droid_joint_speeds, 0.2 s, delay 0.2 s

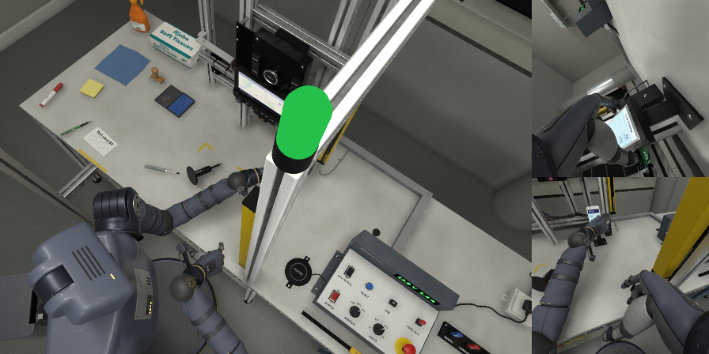R joints 62 10 -90 134 -153 89 -59, 281 137 151, -20 53 -82, 98 16 -14, 59, tips 15 -4 125, 15 97 126, 6 44 74, -10 40 66, -22 39 60. L joints 6 6 19 100 -162 22 85, 614 445 115, 63 76 -14, -77 63 -8, 85, tips 15 4 124, 24 -97 126, 6 -97 125, -10 -41 61, -22 -40 56. Torso joints 697. Camera 345 -106 1317, 14 38 -92, 99 -15 8

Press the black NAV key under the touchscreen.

[0.00, 0.00, 0.00, 0.00, 0.00, 0.00, 0.00, 0.39, 0.000, 0.000, 0.000, 0.000, 0.000, 0.000, 0.000, 0.000, 0.000, 0.000, 0.000, 0.000, 0.000, 0.000, 0.000, -0.09, -0.15, 0.02, 0.21, -0.08, 0.09, -0.03, 0.11, 0.000, 0.000, 0.000, 0.000, 0.000, 0.000, 0.000, 0.000, 0.000, 0.000, 0.000, 0.000, -0.002, -0.001, 0.007, 0.000]
